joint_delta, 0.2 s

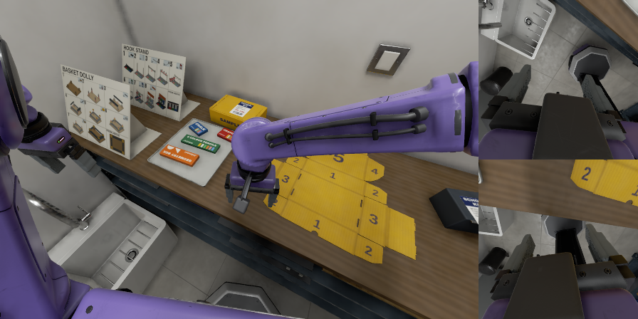R joints 151 6 52 114 -14 -66 84, 358 7 154, 0 0 -100, 0 -100 0, 94. L joints 158 -14 -51 115 50 -76 -40, 357 466 212, 0 0 -100, 0 -100 0, 94. Torso joints 716. Base. Head 7 49. Camera 128 10 579, 65 8 -76, 12 -99 0

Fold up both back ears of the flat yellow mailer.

R501500500500500500500500 L501500500501500501499500 B500500431
